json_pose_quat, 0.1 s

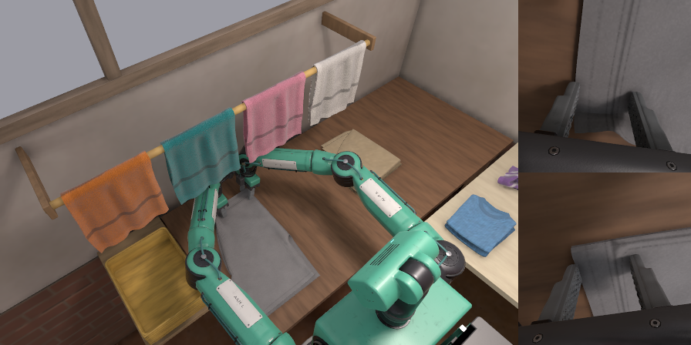R 784 -72 29, 0 12 -99, -100 0 0, 50. L 781 61 26, 0 -8 -100, -100 0 0, 50. Base. Camera -29 412 1258, 54 -37 -76, -60 -80 -4
{"right": {"position": [0.784, -0.072, 0.029], "rotation": [0.044, -0.707, 0.705, 0.044], "gripper": 0.050}, "left": {"position": [0.781, 0.061, 0.026], "rotation": [0.031, 0.706, -0.707, 0.028], "gripper": 0.050}, "base": [0.000, 0.000, 0.000]}

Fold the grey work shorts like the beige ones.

{"right": {"position": [0.780, -0.072, 0.026]}, "left": {"position": [0.777, 0.064, 0.025], "rotation": [0.030, 0.709, -0.704, 0.032]}, "base": [0.000, 0.000, 0.001]}
